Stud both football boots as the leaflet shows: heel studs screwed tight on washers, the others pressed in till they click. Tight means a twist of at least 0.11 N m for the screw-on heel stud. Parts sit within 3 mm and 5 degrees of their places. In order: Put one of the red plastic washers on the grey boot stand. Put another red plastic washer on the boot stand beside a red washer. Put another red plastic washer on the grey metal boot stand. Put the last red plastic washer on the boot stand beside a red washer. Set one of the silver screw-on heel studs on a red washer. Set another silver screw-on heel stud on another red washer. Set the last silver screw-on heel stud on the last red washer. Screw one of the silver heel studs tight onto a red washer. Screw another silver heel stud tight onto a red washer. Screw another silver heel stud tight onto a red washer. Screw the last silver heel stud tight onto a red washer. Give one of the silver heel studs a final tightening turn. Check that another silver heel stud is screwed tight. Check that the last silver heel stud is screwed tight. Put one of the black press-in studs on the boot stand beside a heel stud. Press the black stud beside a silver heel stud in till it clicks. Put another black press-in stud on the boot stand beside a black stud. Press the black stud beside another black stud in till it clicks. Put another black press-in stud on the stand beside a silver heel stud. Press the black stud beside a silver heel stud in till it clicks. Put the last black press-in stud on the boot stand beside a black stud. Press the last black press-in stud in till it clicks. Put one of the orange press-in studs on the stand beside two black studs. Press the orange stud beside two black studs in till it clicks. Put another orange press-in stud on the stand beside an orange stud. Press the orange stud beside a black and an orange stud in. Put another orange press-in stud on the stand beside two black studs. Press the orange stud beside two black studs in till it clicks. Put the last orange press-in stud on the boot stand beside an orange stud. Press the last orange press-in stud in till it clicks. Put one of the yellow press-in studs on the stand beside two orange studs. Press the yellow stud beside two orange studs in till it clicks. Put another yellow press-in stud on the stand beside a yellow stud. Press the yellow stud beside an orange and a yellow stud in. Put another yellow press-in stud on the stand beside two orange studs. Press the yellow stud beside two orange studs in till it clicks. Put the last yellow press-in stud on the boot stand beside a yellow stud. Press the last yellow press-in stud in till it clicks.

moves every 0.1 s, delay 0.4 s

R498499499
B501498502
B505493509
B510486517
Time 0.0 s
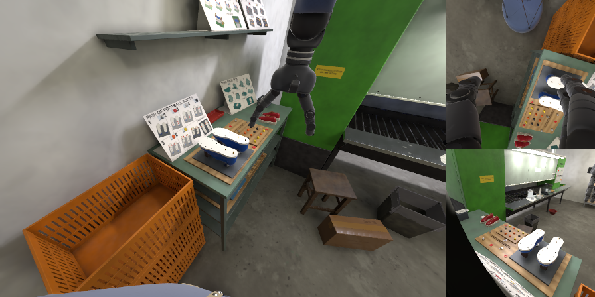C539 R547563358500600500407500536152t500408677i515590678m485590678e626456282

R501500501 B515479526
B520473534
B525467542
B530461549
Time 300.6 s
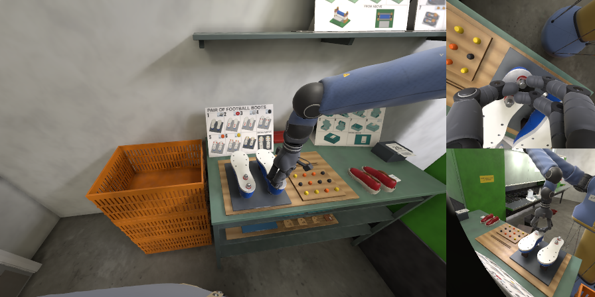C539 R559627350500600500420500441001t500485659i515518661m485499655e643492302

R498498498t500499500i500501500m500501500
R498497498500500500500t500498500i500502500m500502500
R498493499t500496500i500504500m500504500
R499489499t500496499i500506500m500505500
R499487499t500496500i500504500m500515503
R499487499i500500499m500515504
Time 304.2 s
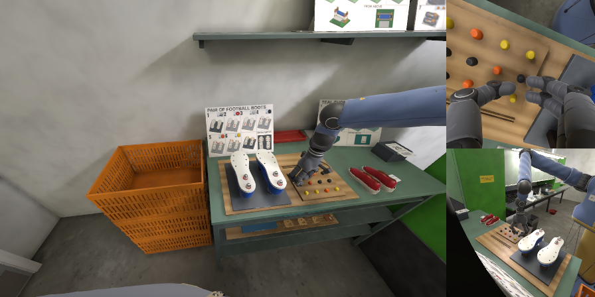C539 R595648367500600500409500458016t500480659i515518660m485519660e658509295

R498503499t500505500i500495500m500495500
R499501499
Rt500499500i500501500m500495500
R499501499m500495500
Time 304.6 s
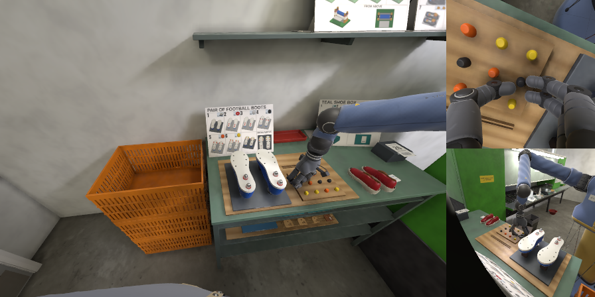C539 R594653367499600500409499458016t500480659i515518660m485519660e658513297

Rm500495500
Rm500495500
Rm500501500
Rt500502500i500498500m500501500
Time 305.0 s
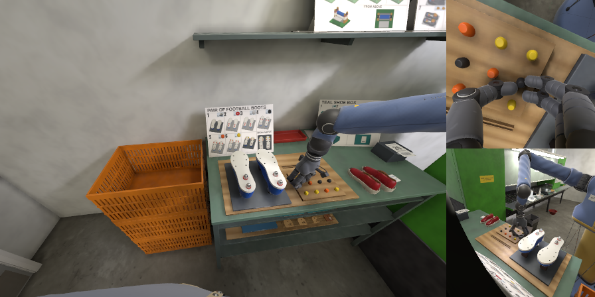C539 R594654367500600500409500458010t500483659i515516660m485513660e658513297

R499499499t500504498i500497499m500500499
R499496499m500498499
R498490499500501499500t500504498i500497499
R498481499500503499500i500496498m500497499e498489496
R497473500500507500500i500495498e498486494
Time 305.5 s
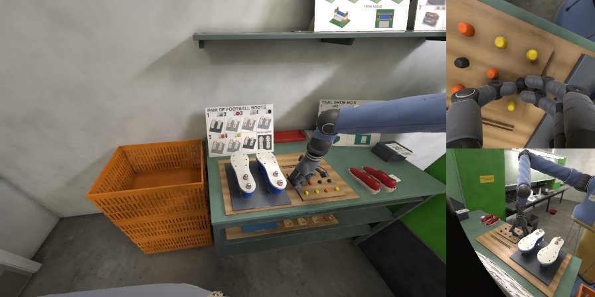C539 R594654367500600500409500458008t500482658i515517660m485510659e658513297

R494462502500513500500t500504498e498483493
R489454505500518500500e495481495
R480453510499522500500e489481502
R471457514499524500500e483484510
